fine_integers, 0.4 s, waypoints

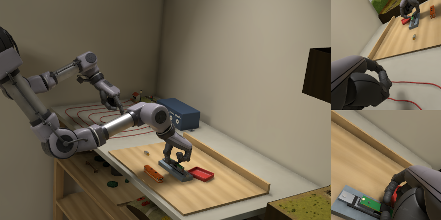R 598 -446 39, 0 0 -100, 96 -28 0, 5, tips 15 33 108, 22 62 110, 5 44 74, -11 40 66, -27 38 59. L 622 12 81, 4 -11 -99, -52 85 -12, 0, tips 33 -78 95, 26 -110 121, 5 -40 64, -11 -37 59, -27 -36 54. Base. Camera -501 -1605 769, 63 71 -32, 77 -64 9
59757,-44556,3894,-25171,-18784,-34,461,1508,3296,10804,2220,6153,10954,500,4361,7434,-1130,4001,6599,-2706,3769,5929,62243,1210,8057,-8419,30132,-1870,0,3287,-7828,9477,2648,-11044,12148,500,-3989,6429,-1121,-3732,5851,-2677,-3583,5429,0,0,0

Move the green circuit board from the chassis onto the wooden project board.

59764,-44450,3862,-25151,-18757,69,456,1508,2966,10816,2093,5368,10957,500,4359,7489,-1132,4001,6609,-2713,3700,5929,62241,1197,8033,-8419,30133,-1869,0,3259,-7816,9460,2628,-10955,12112,500,-3958,6487,-1129,-3715,5930,-2672,-3586,5422,-8,-28,-4
